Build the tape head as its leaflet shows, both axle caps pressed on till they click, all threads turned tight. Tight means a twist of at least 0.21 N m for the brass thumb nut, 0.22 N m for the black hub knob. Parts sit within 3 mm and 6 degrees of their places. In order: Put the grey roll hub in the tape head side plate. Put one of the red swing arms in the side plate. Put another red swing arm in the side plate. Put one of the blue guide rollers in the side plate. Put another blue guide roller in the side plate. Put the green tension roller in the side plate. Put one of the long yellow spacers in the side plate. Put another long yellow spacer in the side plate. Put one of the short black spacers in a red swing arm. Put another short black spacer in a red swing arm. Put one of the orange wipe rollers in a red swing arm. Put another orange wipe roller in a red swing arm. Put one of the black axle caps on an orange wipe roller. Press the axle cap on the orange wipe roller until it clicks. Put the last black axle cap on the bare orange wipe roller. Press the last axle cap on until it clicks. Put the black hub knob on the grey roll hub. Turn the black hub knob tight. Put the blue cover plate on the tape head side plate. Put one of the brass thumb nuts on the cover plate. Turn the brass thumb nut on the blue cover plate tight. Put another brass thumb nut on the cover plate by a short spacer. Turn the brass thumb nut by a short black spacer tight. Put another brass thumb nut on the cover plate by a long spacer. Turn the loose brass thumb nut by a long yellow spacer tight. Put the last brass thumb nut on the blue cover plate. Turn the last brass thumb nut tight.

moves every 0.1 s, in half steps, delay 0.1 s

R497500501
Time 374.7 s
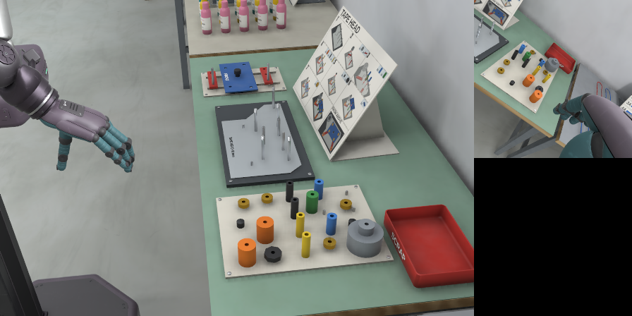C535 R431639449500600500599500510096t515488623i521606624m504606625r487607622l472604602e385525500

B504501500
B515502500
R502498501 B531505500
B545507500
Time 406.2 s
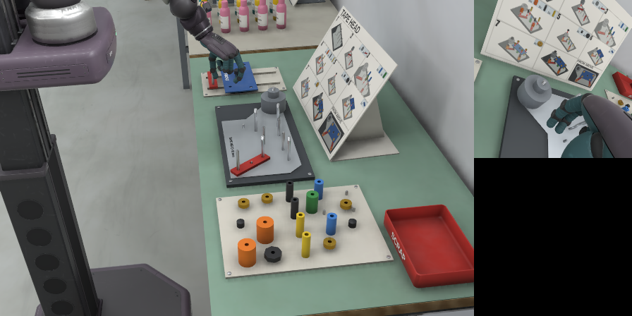C535 R484682615498600499595502469050t515514624i523579625m506579625r490540566l478540559e404560617

R463516637503470499500
R463520637501470498500
R461524636501470498500
R462530634501470498500
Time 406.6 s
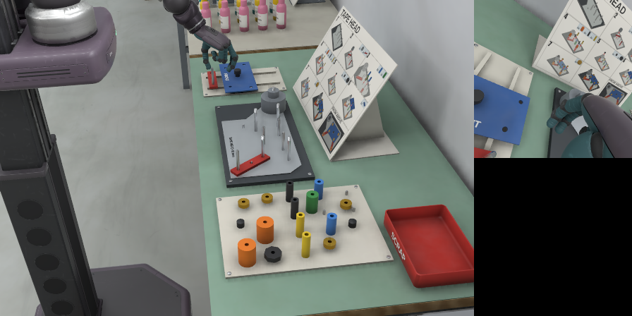C535 R478685639499600499599501486050t515514624i523579625m506579625r490540566l478540559e398565618

R464538626503470499500
R469548613503470499500
R474556582503474499500
R484560551501480498500
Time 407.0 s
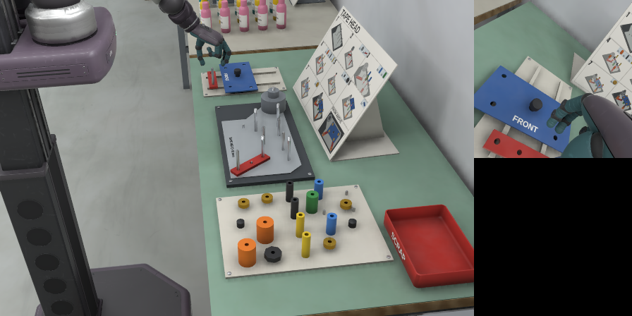C535 R472692660499600499600501503050t515514624i523579625m506579625r490540566l478540559e396574620

R493550521501488498500
R499536506
R500518500
R498506499502500501500
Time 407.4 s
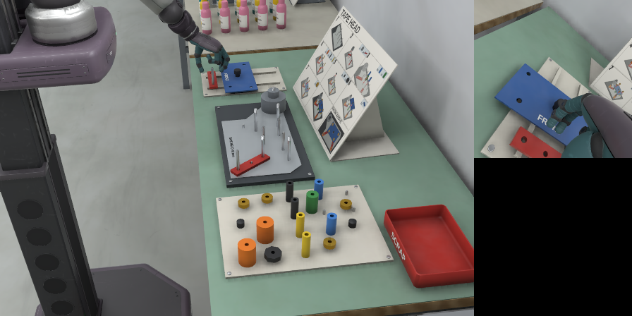C535 R471700665500600499599500511050t515514624i523579625m506579625r490540566l478540559e396583621

hold
R499498497
hold
hold
hold
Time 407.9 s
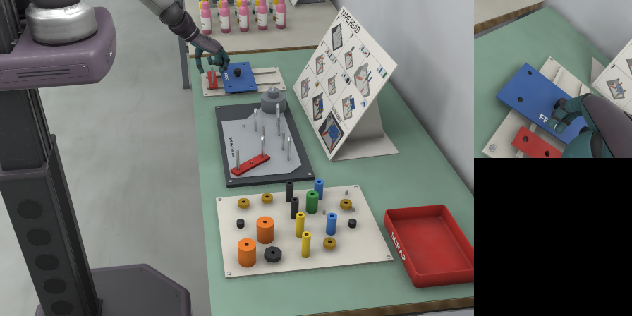C535 R471700665500600500599500510050t515514624i523579625m506579625r490540566l478540559e397584621

R497514496t500505500i500495500m500495500
R498528495
R498536495t500505500i500495500m500495500
R499530497t500501500i500499500m500499500
R499520497t500507499i500497499m500497499l501500499
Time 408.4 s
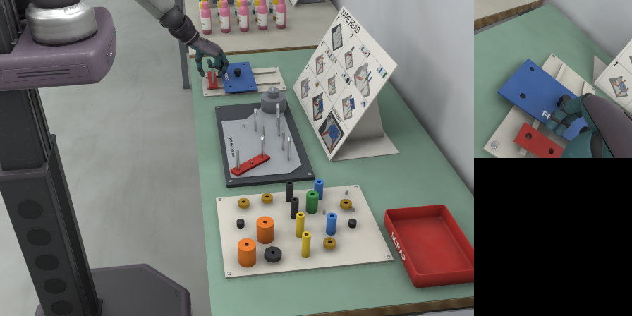C535 R471704664500600500599500510040t515519624i523574625m506574625r490540566l478540559e397587622

R498510499t500502500i500499500m500499500l501499500
Rt500506499i500497500m500497500
Rt500510498i500494499m500495499r500500497l500500498
R499502497t500498500i501500500m500502501r500500501l500500501
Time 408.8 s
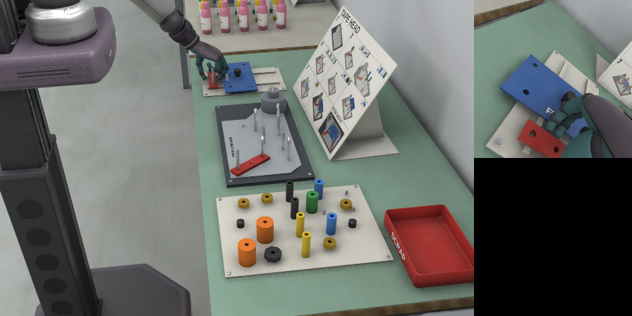C535 R471707665500600500599500510034t515523624i523572625m506571624r490540566l479539559e397590621

Rm500504501l500500501
Ri500504501m500505502r500500502
Rm500505502
Rm500505501
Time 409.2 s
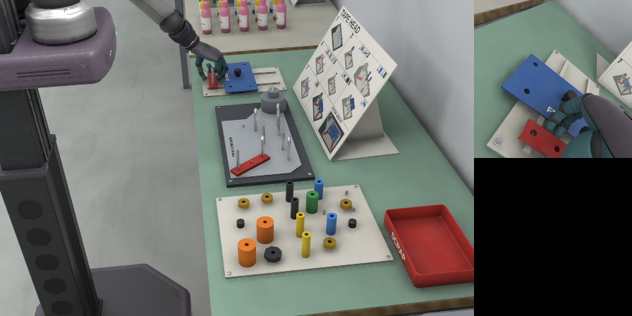C535 R471707665500600500599500510034t515522624i524572625m506570625r490540566l479539560e397590621

Rt500510500i500489500m500496500
hold
Ri500494500
Rt500498500i500501499m500495500
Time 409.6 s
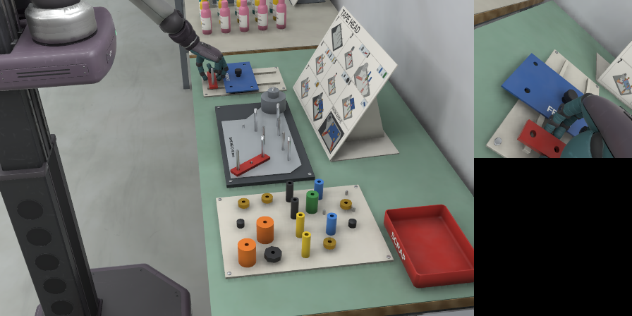C535 R471707664500600500599500510026t515527624i524566626m506569625r490540566l479539560e397590621

Rm500495500
Rt500506499i499494499m500498499
Rt502522494i498488497m500494496r500501498l500500498
Rt503533488i498483495m499489494r500500497l501500497
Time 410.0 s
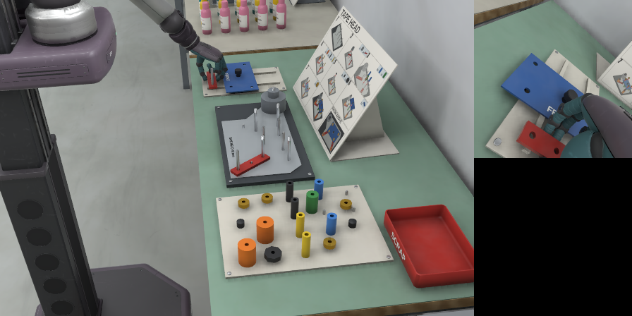C535 R471707664500600500599500510026t515525624i524566625m506565626r490540566l479539560e397590621

Rt504534486i498482494m499486494r500500497
Rt504532487r500500497l501501497
Rt504531488m500487495r500500497
Rt504529488i497483494r500500497l500500498
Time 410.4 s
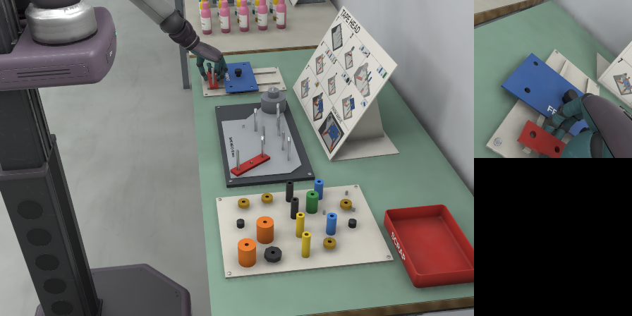C535 R471707664500600500599500510022t515528624i525565625m506566625r490540563l479539557e397590622

Rt503528490i497484495m500488496r500500497l500500498
Rt503526491i497485495m499489496l500500498
R499494497t503525491r500501497l500501498
R499488497t503523492i498486496m499490496l500501498
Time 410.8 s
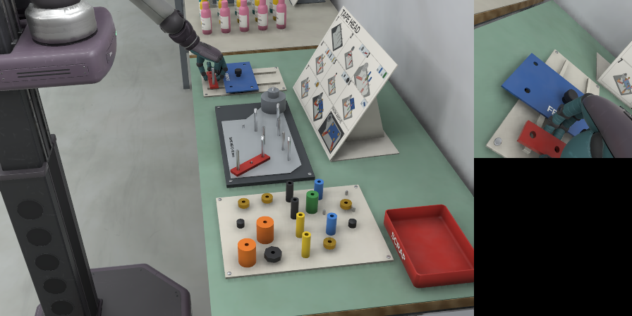C535 R471707664500600500599500510022t515528624i524565625m506566625r491540559l479540554e397590622

R499478497500506500500e504480502
R500466496500514500500t503522493r499501499l500501499
R506458485500526500500l500501499
R510454469500536500500t503521493m500491496r499501499
